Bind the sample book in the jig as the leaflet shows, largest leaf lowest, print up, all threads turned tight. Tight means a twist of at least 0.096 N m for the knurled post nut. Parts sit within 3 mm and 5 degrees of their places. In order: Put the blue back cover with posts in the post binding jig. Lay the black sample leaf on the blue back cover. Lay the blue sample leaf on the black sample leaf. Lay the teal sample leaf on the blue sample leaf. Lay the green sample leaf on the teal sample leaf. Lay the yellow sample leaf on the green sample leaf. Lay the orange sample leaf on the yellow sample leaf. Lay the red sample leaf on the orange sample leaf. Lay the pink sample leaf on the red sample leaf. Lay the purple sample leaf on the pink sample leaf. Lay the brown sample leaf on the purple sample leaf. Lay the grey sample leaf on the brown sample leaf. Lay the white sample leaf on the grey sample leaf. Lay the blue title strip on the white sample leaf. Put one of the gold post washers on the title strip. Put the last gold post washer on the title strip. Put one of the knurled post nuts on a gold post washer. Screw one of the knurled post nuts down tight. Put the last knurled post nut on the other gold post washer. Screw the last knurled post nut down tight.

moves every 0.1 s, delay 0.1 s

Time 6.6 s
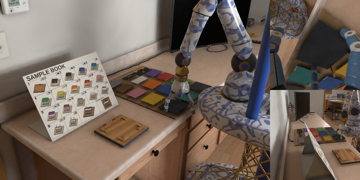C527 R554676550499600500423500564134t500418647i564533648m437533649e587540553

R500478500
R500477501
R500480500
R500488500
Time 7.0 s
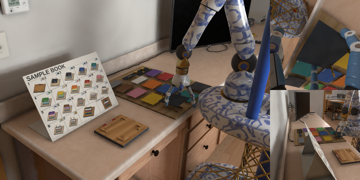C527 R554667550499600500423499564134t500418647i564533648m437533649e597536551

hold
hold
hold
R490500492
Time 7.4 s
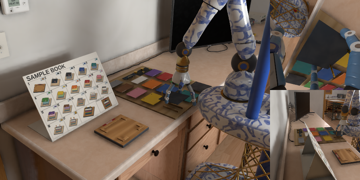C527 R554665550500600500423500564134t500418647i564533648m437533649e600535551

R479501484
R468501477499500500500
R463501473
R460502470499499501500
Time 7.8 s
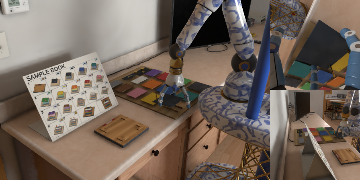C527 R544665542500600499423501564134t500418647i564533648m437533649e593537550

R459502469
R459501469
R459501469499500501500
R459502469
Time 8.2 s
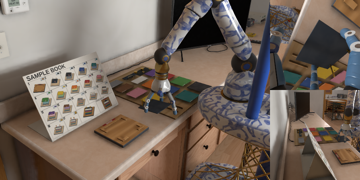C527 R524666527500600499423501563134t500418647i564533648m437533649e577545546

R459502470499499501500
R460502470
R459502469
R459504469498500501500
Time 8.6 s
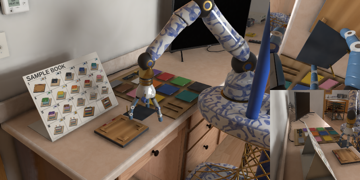C527 R506667514500600498422502563134t500418647i564533648m437533649e565555540

R461506471
R467508476499499502500
R475510481e483524492
R485511489e488517497
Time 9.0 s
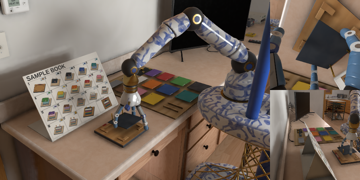C527 R492670504500600497422502562134t500418647i564533648m437533649e557565535

R493509496e494509498
R498504499
R500501500
hold
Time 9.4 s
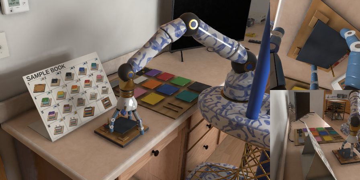C527 R489673502499600496422502562134t500418647i564533648m437533649e553570534

hold
hold
hold
R500499501
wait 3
R501502500499500500500
R501505499498500500500
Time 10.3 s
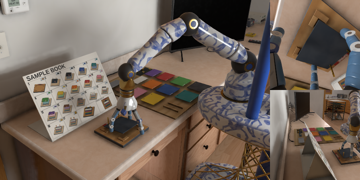C527 R489673502499600496422502562134t500418647i564533648m437533649e554570534

R500505500
R500503500
R501501501
R502501502
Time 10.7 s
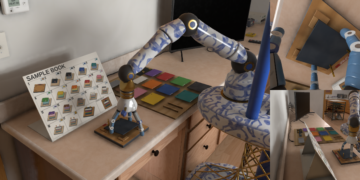C527 R490675502499600494422503562134t500418647i564533648m437533649e553570535

R500502502502500499500
R499503500503500497500
R498502501
R497501502501500499500
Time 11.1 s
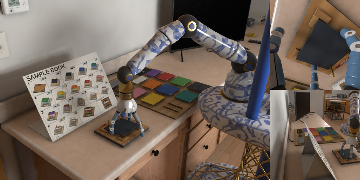C527 R489676503502600497422503562134t500418647i564533648m437533649e552572534

R498500502501500500500
hold
hold
Ri494499501m506499501
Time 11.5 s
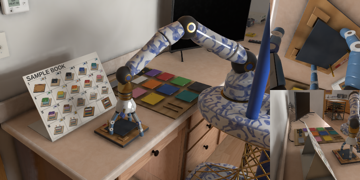C527 R489677503502600498422503562134t500418647i564533648m437532649e552573534

Ri500501500m499500500
R500499500t500499500i501501500m499501500
R500497500m499502500
R500492500t500499500i501502501m499502501
R500487500i502502500m498502500
R499478502501501501500i504504499m496504499
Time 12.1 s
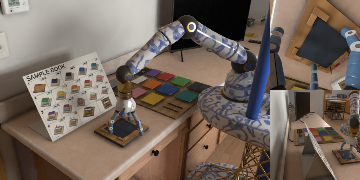C527 R489675503502600498422503562138t500417647i566534648m435534649e552572534

R498471505501502501500t500501500i504505498m496505498
R497476512501502501500m496505498
R494485517i502503499
R495494513501501500500
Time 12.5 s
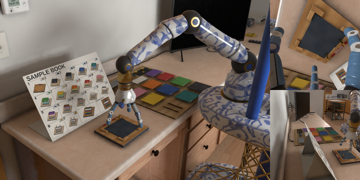C527 R488664507500600499423500564142t500418647i570539647m430539647e555567536

Rm499501500
Ri500501500
Rm500501500
R502500502
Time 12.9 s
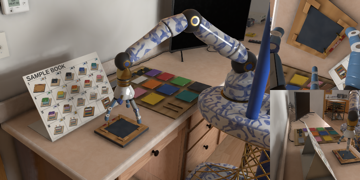C527 R487663509500600500423500564142t500418646i571541647m428540647e555567536

R509500509
R518500518
R528500528
R535501534
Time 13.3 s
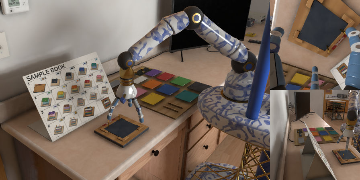C527 R491664513500600500423500564142t500418646i571541647m429541647e558563538

R538501537
R538501538
R537501538
R537501537
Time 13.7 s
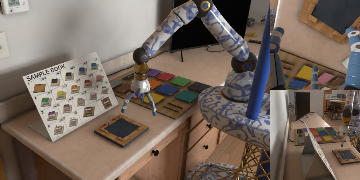C527 R507664528499600500424499564142t500418646i571541647m429541647e569552546

R538501537
R538501537
R538501538
R538501538
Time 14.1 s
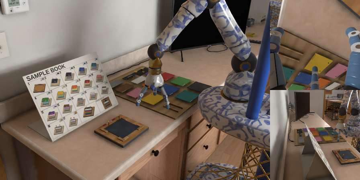C527 R525665547499600500423499564142t500418646i571541647m429541647e582543554

R538502537
R538502537
R537501537
R537501537
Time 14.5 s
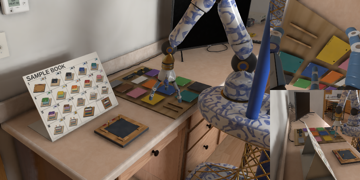C527 R540666561499600500423500564142t500418646i571541647m429541647e590539557

R537501537
R538501538
R538501538
R537502538
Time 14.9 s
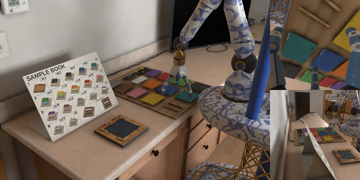C527 R559667579499600500423500564142t500418646i571541647m429541647e601536562

R538502538
R538501538
R537501538
R537502537
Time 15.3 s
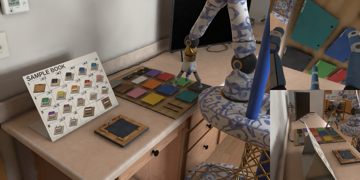C527 R573667593499600500424500564142t500418646i571541647m429541647e607536566

R535502535
R531501532
R524500525
R517500518
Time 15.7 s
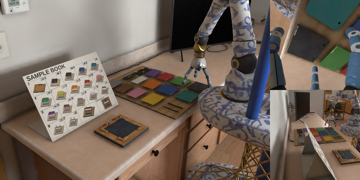C527 R588668608499600500423500564142t500418646i571541647m429541647e612537572

R509501510
hold
R500499500
R500499500
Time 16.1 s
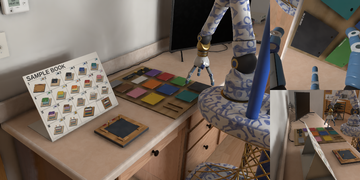C527 R593669613500600500424500564142t500418646i571541647m429541647e613537574

R500501500
R500509500
R500517500
R500519500
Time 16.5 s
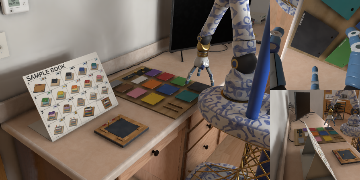C527 R593670613500600500424500564142t500418646i571541647m429541647e613538575

R500516500
R500512500500500500500
R500509500
hold
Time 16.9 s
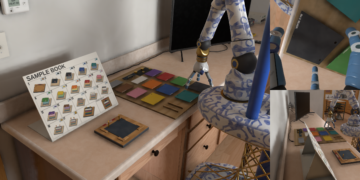C527 R593677613500600500424500564142t500418647i571541647m429541647e610541582

R500501500
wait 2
Ri496498500m503498500
Ri489493503m511494503
Ri488493503m511494503
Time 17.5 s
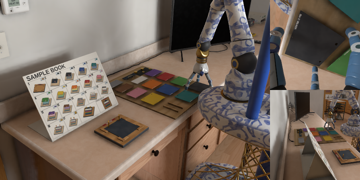C527 R593678613500600500424500565142t500418647i570540647m430540647e609542583

Ri488493503m512493503
Ri488494502m511494502
Ri485493502m514493502
Ri484495502m513496502
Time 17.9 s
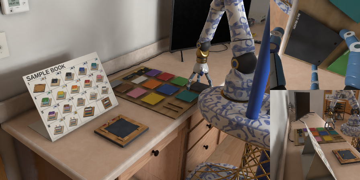C527 R593678613500600500424500565132t500418647i561533649m438533649e609542583

Rm513498502
Ri485498502
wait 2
R500494500
R500488500
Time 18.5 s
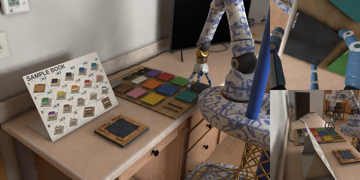C527 R593678613500600500424500565131t500418647i561531649m438532649e609542583

R500482499
R500477500
R500476500
R500480500
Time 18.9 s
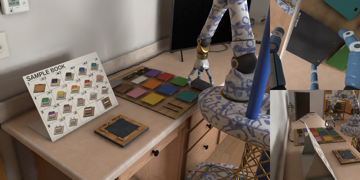C527 R593671613500600500424500565131t500418647i561531649m438532649e612538576

R500489501
R500496501
hold
hold
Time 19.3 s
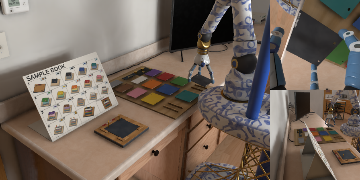C527 R593665613500600500424500564131t500418647i561531649m438532649e614536571

hold
hold
hold
hold
R491500491
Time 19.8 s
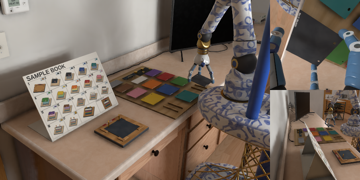C527 R593665613500600500424500564131t500418647i561531649m438532649e614536571

R481500481499500499500
R471499472
R465498468499500499500
R462498465
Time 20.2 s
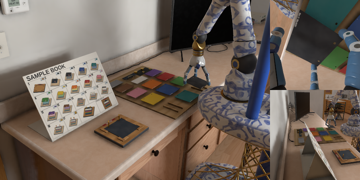C527 R582665602502600499424502565131t500418647i561531649m438532649e610536567

R460498464499500500500e489500494
R461498464499500500500
R461499465498500500500
R461499464498500499500
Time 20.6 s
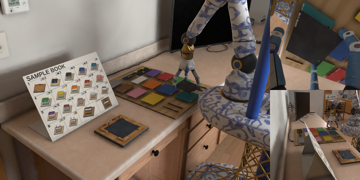C527 R567664589503600499424503565131t500418647i561531649m438532649e606536565

R461499464
R460498463499499500500
R461498464
R461499464498500500500
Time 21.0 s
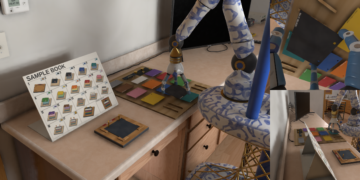C527 R547664571505600498423505564131t500418647i561531649m438532649e595538562

R461499465
R460499465499500500500
R461499464499500500500
R462498464498500500500
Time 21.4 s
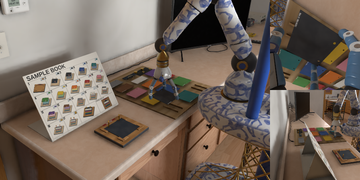C527 R530663555506600496424507564131t500418647i561531649m438532649e583543559

R461498464
R461499464499500500500
R461499464499500499500
R461499465
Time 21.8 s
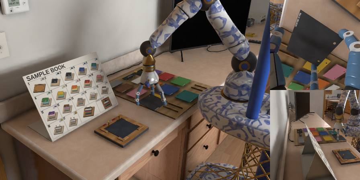C527 R515663541507600495424509564131t500418647i561531649m438532649e575548556

R462499465499500500500
R461499464
R461499464499500500500
R462500465
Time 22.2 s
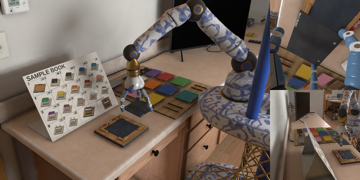C527 R496662524509599493424511564131t500418647i561531649m438532649e559561548

R462501466
R468504471499500501500
R476506478
R485507487
